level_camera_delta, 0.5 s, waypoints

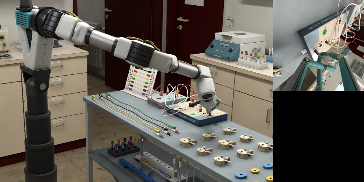R 378 694 2015, 23 61 76, 17 -80 58, 39, tips 0 53 154, 7 9 200, -8 9 200. Base. Camera 763, 0 28 96, 100 -2 0

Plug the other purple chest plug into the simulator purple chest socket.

R499505500499500501486i491491496m508491497 B500500500
